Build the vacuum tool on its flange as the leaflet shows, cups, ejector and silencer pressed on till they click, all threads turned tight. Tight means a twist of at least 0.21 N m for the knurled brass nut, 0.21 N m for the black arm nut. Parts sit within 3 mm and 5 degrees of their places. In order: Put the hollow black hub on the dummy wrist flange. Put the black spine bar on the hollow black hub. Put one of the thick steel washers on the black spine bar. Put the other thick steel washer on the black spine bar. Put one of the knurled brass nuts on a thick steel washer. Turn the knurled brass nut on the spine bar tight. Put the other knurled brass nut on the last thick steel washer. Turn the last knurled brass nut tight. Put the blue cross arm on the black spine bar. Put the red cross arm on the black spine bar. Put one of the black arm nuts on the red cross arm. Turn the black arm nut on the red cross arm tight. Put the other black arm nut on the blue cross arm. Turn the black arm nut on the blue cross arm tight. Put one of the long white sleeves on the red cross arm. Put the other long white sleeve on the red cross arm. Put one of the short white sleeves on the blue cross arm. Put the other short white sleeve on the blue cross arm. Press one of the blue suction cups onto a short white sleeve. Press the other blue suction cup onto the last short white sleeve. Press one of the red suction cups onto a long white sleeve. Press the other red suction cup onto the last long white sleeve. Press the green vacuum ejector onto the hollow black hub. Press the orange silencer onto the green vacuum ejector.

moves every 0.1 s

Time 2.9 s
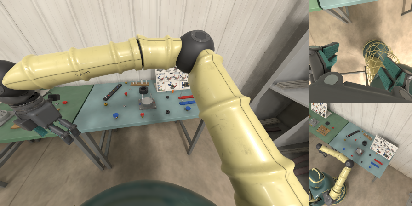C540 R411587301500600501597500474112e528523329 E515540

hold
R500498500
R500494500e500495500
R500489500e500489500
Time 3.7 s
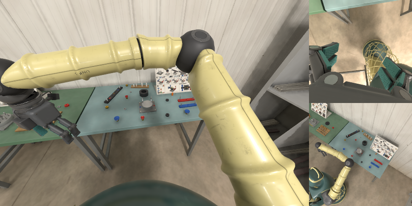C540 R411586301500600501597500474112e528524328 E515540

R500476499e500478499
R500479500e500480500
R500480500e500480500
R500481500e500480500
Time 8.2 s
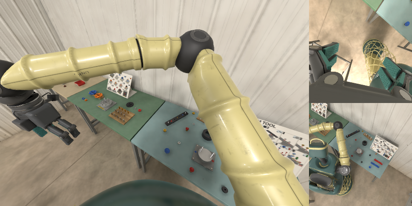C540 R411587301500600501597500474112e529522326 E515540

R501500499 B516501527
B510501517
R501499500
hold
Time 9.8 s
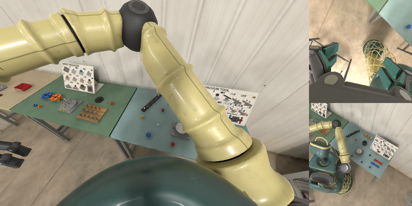C547 R389583265500600501599500511112e487519333 E493547

E384541
E410532
E446519
hold
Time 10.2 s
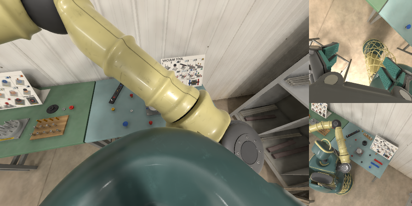C556 R382580218500600501586500551112e444515321 E469556

hold
hold
hold
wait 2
R503502505500502500500
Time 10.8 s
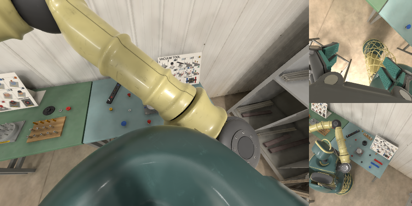C557 R382580214500600500584500554112e441515319 E467557

R506505512500505500500
R511510524500510500500
R517515535500514500500
R522519545500518500500
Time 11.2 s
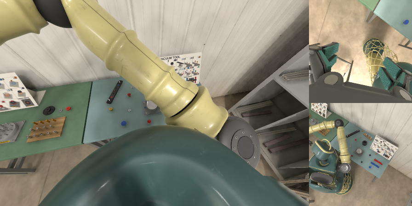C557 R387584224499600501591500542112e447515328 E467557

R525521550500521500500
R525522552500522499500
R525523552500522499500
R525523552500521499500
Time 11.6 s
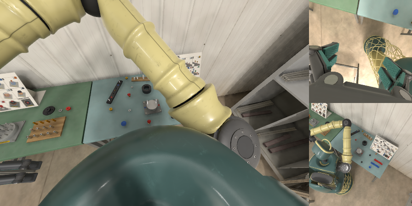C557 R397593246499600500599501511112e461515345 E467557

R525523552500521500500
R525523553500522500500
R525523552501522499500
R525523552501522499500
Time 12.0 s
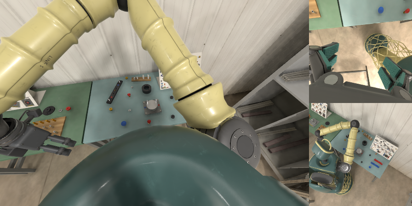C557 R408604268499600500598501478112e480516360 E467557

R525523552501522500500
R525523552500521500500
R525523552500521499500
R525524552500522499500
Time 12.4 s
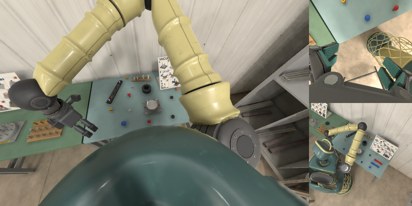C557 R419614291499600500585500448112e500519372 E467557

R525524551501522500500
R525524551501521500500
R525524551501521499500e545515517
R525524552501522499500
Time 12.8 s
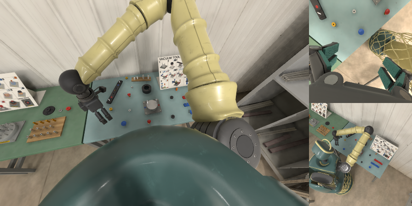C557 R430624313500600500564500423112e520524380 E467557

R525524552501522500500
R524524552501521500500
R524524551501521500500
R524525551501521500500e542518507
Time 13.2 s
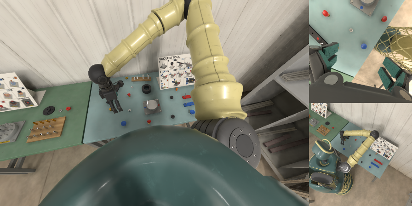C557 R441635336499600500536500407112e540531385 E467557

R525526551500522500500e541519505
R525526552500522500500e538519503
R524525551501521499500e534517502
R524526551501521499500e532518501
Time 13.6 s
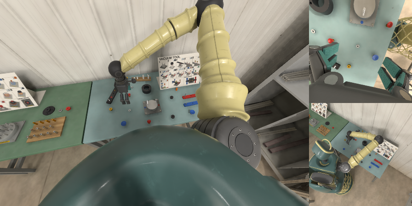C557 R452646358500600500504500400112e557539386 E467557

R524526550501521500500e530518500
R524527551501521500500e528518500
R524527551501521500500
R524528550501521500500
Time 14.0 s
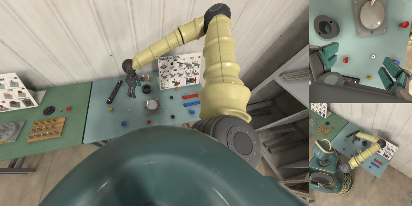C557 R461657378500600499476499403112e570547386 E467557

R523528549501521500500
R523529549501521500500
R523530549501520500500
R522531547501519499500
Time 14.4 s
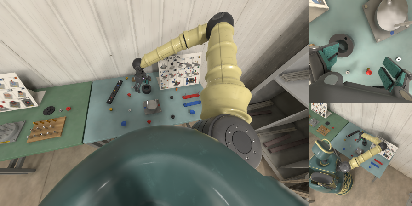C557 R473671402500600499444499417112e576554386 E467557

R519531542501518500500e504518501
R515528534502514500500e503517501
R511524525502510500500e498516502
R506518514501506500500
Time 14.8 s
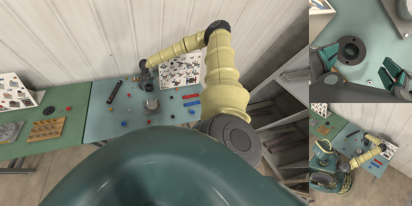C557 R481683417500600500427500432112e577561386 E467557

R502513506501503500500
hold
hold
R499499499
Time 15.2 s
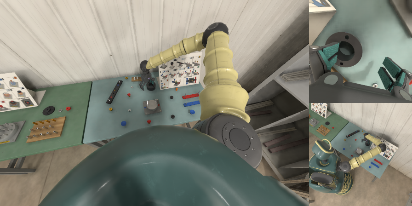C557 R481687419500600500425500434112e576563387 E467557

hold
hold
R503496502
R508493506500500500495
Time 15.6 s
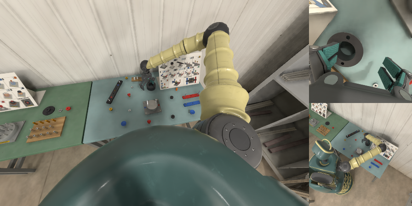C557 R483686420500600501425500434112e577563387 E467557

R516494512
R521497516500500501500
R517501514
R510503508
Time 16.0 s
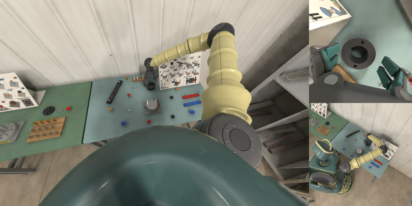C557 R489685426499600500425499434107e582563385 E467557

R504502503
R501500500
hold
hold
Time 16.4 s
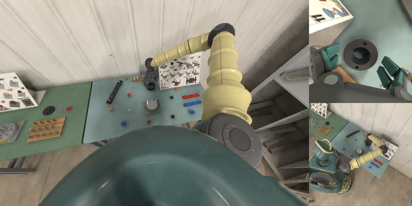C557 R490686426499600501425500434107e583563385 E467557

R499505500
R499511499
R499516499
R500517499
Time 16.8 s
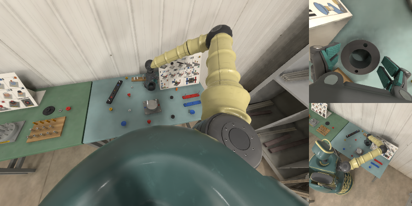C557 R490691426499600500425500434107e581565385 E467557

R500513499
R500508500500500500460
R499503500500500500460
R499501499500500500460
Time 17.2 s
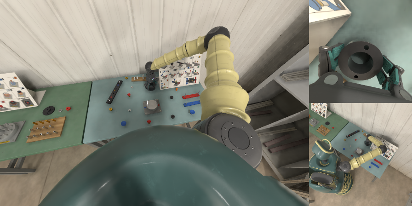C557 R490694426499600500425500434094e580567386 E467557

R499500499500500500490
R499499499500500500490
R499499499500500500490
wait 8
R500492498500499500500
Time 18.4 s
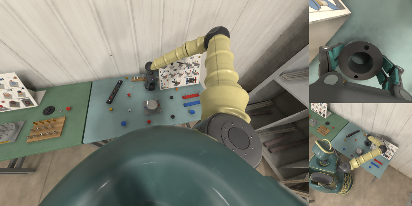C557 R490694426499600500425500434093e580567386 E467557

R500485494500497500500
R500474485500492500500
R501464474500487500500
R502459463500481500500
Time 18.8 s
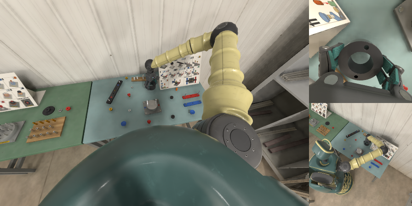C557 R491683418499600501436500423093e585562384 E467557

R502458454500477500500e528485488
R503461450500475499500e526487488
R503464449499474499500
R502467447499472499500
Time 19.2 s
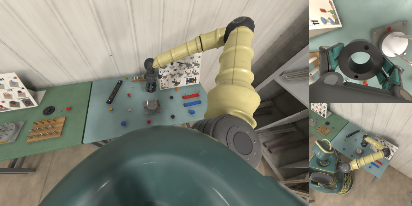C557 R492667397499600501469501405093e596555379 E467557

R502470446499472499500
R503475445499472500500
R503482447499473500500
R503495455499477499500
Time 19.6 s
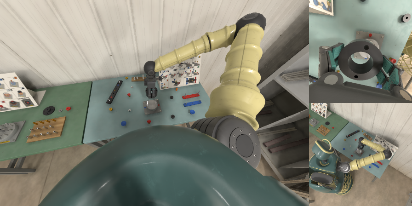C557 R493659377499600501505501400093e602551375 E467557

R502506466499483499500
R500511480499490500500
R500510492499496500500e498507502
R500506498
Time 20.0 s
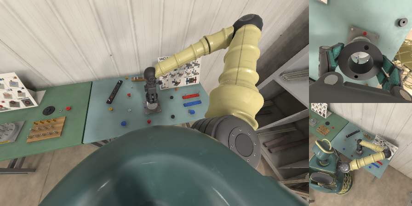C557 R494664367500600500521500402093e601552376 E467557

R500501499
hold
hold
hold
R499499499
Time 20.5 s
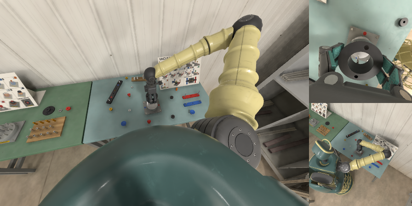C557 R494664367500600500521500402093e601553376 E467557

R498500498
R498501498
R499502498
R499502499
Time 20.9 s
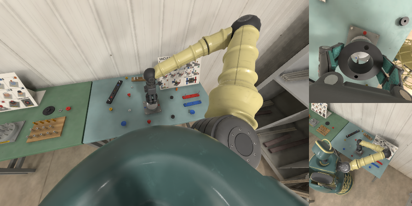C557 R493665367500600500521500402093e600553377 E467557

R500503500
R500504500
R500505499
R500505499
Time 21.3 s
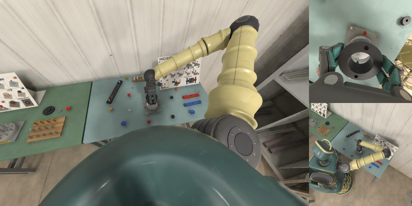C557 R493668367500600500521500402093e599554377 E467557

R500505499
hold
hold
R499498499
hold
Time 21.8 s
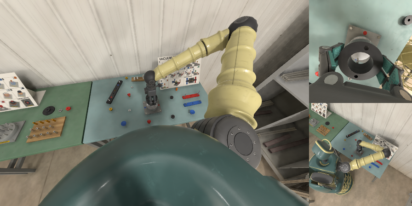C557 R493669367500600500521500402093e598555378 E467557

hold
hold
R500502500
R500506500
R499512499
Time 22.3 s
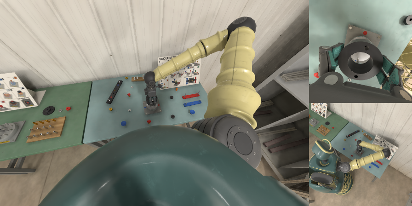C557 R493672367500600500521500402093e598555378 E467557

R499515499
R500518499
R500518499
R500516499
